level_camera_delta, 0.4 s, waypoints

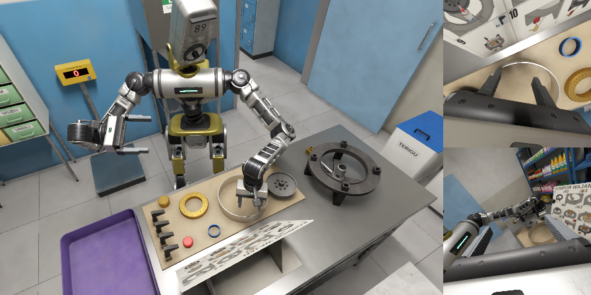R -250 544 600, 99 10 9, 6 28 -96, 110. L 104 846 516, -1 100 -7, -99 0 16, 64. Base. Camera 946, 0 71 70, 100 1 0

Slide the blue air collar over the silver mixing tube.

R500500500 L360532436492506502500 B500500500
